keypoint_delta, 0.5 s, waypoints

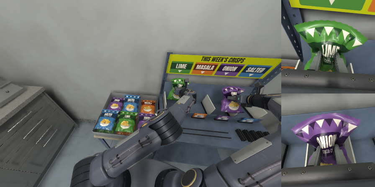R 646 488 447, 8 67 74, 99 0 -11, 32. L 308 504 570, 10 45 89, 99 0 -11, 32. Base. Camera 1542, 0 70 71, 100 0 0

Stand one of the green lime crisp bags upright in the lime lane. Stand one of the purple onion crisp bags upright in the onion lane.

R507569574510441539501441539 L502563524496492505504493504 B500500500
